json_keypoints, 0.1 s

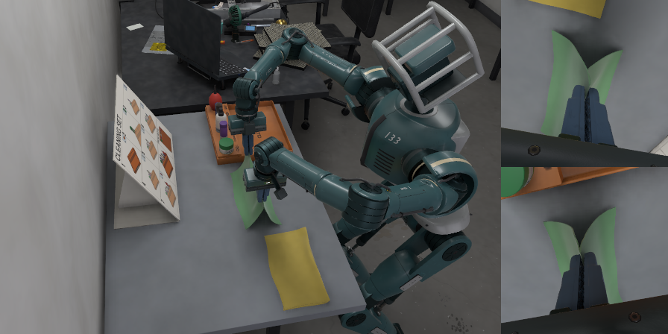R 466 -174 104, -1 20 -98, -100 -2 1, 3. L 469 36 105, 1 -20 -98, 100 3 0, 3. Base. Camera 719 997 1107, -16 -73 -67, -98 20 2
{"right": {"points": [467.5, -198.2, 221.1, 477.2, -173.9, 103.4, 454.6, -174.4, 103.6]}, "left": {"points": [468.3, 60.5, 222.5, 480.4, 36.6, 105.0, 457.6, 36.0, 105.0]}, "base": [0.0, 0.0, 0.000]}

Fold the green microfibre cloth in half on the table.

{"right": {"points": [493.9, -197.1, 251.2, 504.3, -173.1, 133.4, 480.0, -173.6, 133.7]}, "left": {"points": [493.9, 60.3, 254.5, 507.6, 36.5, 137.0, 481.7, 35.9, 137.0]}, "base": [0.1, 0.0, 0.000]}
